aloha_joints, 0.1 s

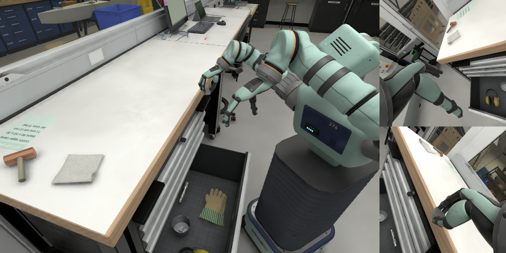R joints -31 98 75 129 112 -98 87, 424 -383 856, 11 -2 -99, 96 -27 12, 16, tips 13 24 105, 17 52 106, 3 53 105. L joints 133 38 -66 82 126 -124 115, 528 -29 970, 0 0 -100, -100 0 0, 81, tips 13 10 103, 18 -89 104, 3 -90 105. Torso joints 145. Camera 862 332 1302, -35 -71 -62, -90 44 0
[2.324, 0.656, -1.155, 1.426, 2.197, -2.158, 2.014, 1.00, 0.013, 0.010, 0.103, 0.018, -0.089, 0.104, 0.003, -0.090, 0.105, -0.534, 1.714, 1.317, 2.254, 1.948, -1.717, 1.522, 0.20, 0.013, 0.024, 0.105, 0.017, 0.052, 0.106, 0.003, 0.053, 0.105, 0.145]

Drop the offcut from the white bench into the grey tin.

[2.328, 0.656, -1.155, 1.425, 2.199, -2.160, 2.014, 1.00, 0.013, 0.010, 0.103, 0.018, -0.089, 0.104, 0.003, -0.090, 0.105, -0.578, 1.623, 1.295, 2.325, 1.866, -1.521, 1.305, 0.02, 0.015, 0.043, 0.098, 0.017, 0.039, 0.101, 0.003, 0.048, 0.103, 0.144]
